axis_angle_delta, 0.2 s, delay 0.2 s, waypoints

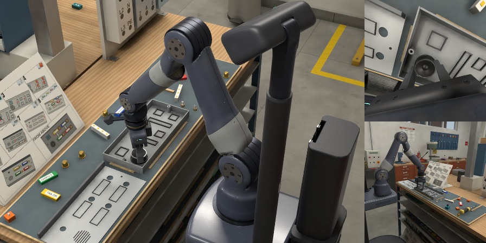R 440 -59 38, 0 1 -100, 64 -77 -1, 49. Base. Camera -318 1062 1293, 36 -68 -64, -89 -46 -2

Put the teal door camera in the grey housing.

position: 0.0 0.0 0.2; rotation: -1.00 0.01 0.03 0.3; gripper: 5.9
base: 0.0 -0.1 0.0
